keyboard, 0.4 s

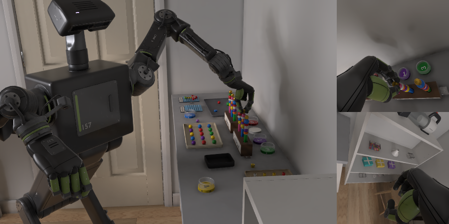R -218 420 674, 1 100 0, 82 -1 -57, 13, tips 17 27 106, 18 67 107, 7 44 74, -10 40 66, -21 39 60. L 279 496 1391, 0 100 1, -92 0 -39, 4, tips 16 -36 124, 25 -54 125, 6 -56 125, -10 -40 61, -21 -40 55. Base. Camera 660, -1 34 94, 100 4 0

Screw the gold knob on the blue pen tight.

L> a1 w1 e29 x4 thumb -1 0 0 ring 0 -1 -3 little -1 0 -2
